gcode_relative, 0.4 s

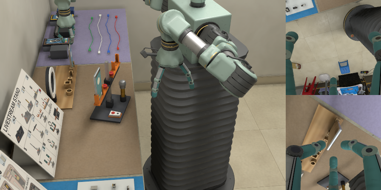R 527 -486 998, 0 0 -100, -97 26 0, 36, tips 0 -26 147, 22 13 146, -22 13 147. L 303 349 1189, 0 0 -100, 0 -100 0, 142, tips 0 82 147, 71 -41 147, -71 -41 147. Base. Camera 769 1388 1959, -27 -76 -59, -94 34 -1

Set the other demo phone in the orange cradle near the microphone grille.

T1 G91 G1 X-1.3 Y-2.0 Z-30.2 A-0.1 B-0.6 C0.0 S35.9
